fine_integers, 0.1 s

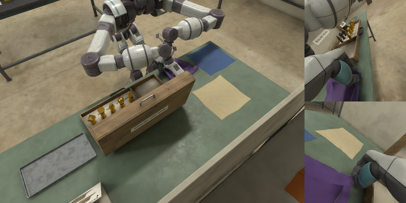R 746 -113 38, 1 0 -100, 99 12 1, 0, tips 20 54 150, 30 68 154, 6 64 152. L 562 -117 36, 4 3 -100, -44 90 1, 0, tips 21 -47 154, 31 -64 155, 6 -59 154. Base. Camera 1421 -769 1056, -51 33 -79, 58 81 -4
74563,-11316,3756,20811,23431,93,0,1995,5380,15024,3004,6790,15379,641,6386,15199,56203,-11651,3571,-7004,30135,279,0,2150,-4690,15385,3073,-6387,15535,623,-5879,15380,0,0,0

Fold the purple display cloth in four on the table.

74506,-11996,3100,20818,23427,89,0,2404,7012,14359,2914,5286,14759,582,6124,15046,56199,-12290,2871,-7000,30121,248,0,2422,-7584,14221,2844,-4290,14635,668,-5278,15053,2,-12,0
